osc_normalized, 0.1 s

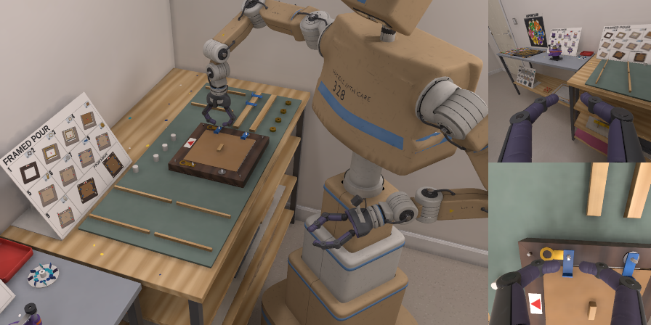R 234 -560 860, 0 -1 -100, -65 76 -1, 26, tips 0 -21 130, 0 21 130. L 331 179 969, 91 -33 -27, -34 -94 0, 34, tips 0 25 146, 0 -25 146. Base. Camera 968 905 1937, -40 -69 -61, -87 50 1

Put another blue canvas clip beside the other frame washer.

[-0.090, -0.054, 0.031, 0.000, -0.001, 0.155, 0.56, 0.000, 0.000, 0.000, 0.000, 0.000, 0.000, 0.000, 0.000, 0.000, 0.000, 0.000, 0.000, 0.46, 0.000, 0.000, 0.000, 0.000, 0.000, 0.000, 0.000, 0.000, 0.000]
